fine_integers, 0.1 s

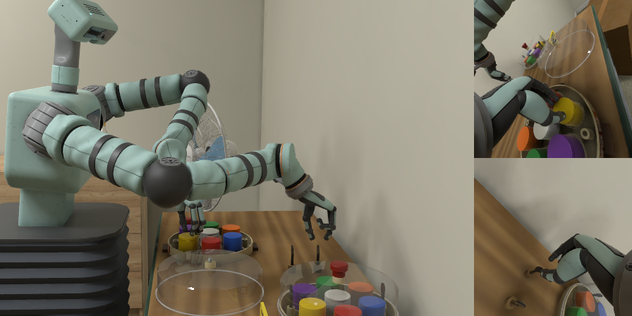R 644 -233 942, 0 0 -100, 100 -1 0, 11, tips 13 23 104, 13 56 106, 5 36 62. L 348 -111 920, 0 0 -100, -63 78 0, 21, tips 12 -22 104, 18 -56 105, 4 -56 105. Base. Camera 348 -1365 1330, 9 98 -18, 100 -9 2
64362,-23262,94218,22288,22084,-7,1058,1263,2304,10423,1265,5594,10554,517,3650,6247,34792,-11099,92023,-10453,29577,-24,2130,1241,-2222,10449,1821,-5601,10530,364,-5625,10526,0,0,0

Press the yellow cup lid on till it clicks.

64365,-23258,94180,22286,22089,-18,1075,1273,2277,10427,1316,5590,10494,512,3658,6285,34674,-10954,90851,-10458,29579,-20,2110,1252,-2216,10446,1755,-5616,10535,366,-5630,10505,-1,2,1
